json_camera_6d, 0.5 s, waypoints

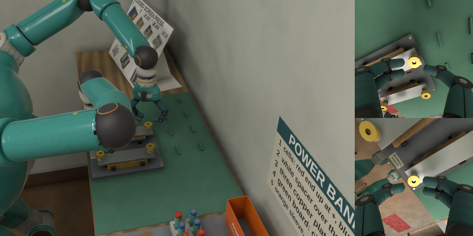R -235 95 1233, -1 81 58, 97 16 -20, 32, tips 0 -25 129, 12 24 130, -12 24 131. L -99 9 1359, -2 82 57, 97 15 -18, 34, tips 0 26 130, 12 -25 131, -12 -25 131. Base. Camera 1690, 1 -82 -58
{"right": {"position": [-0.235, 0.095, 1.233], "rotation": [0.253, -0.563, 0.787, 0.967, 0.156, -0.200], "gripper": 0.032, "thumb": [0.000, -0.025, 0.129], "index": [0.012, 0.024, 0.130], "middle": [-0.012, 0.024, 0.131]}, "left": {"position": [-0.099, 0.009, 1.359], "rotation": [0.237, -0.554, 0.798, 0.971, 0.153, -0.183], "gripper": 0.034, "thumb": [0.000, 0.026, 0.130], "index": [0.012, -0.025, 0.131], "middle": [-0.012, -0.025, 0.131]}, "base": [0.000, 0.000, 0.000]}

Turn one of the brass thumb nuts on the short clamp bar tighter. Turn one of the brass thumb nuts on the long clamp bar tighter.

{"right": {"position": [-0.235, 0.099, 1.236], "rotation": [0.257, -0.562, 0.786, 0.966, 0.159, -0.203], "gripper": 0.027, "thumb": [0.000, -0.021, 0.128], "index": [0.012, 0.022, 0.130], "middle": [-0.012, 0.022, 0.130]}, "left": {"position": [-0.099, 0.012, 1.362], "rotation": [0.235, -0.553, 0.799, 0.972, 0.148, -0.183], "gripper": 0.027, "thumb": [0.000, 0.022, 0.129], "index": [0.012, -0.022, 0.130], "middle": [-0.012, -0.022, 0.130]}, "base": [0.000, 0.000, 0.000]}
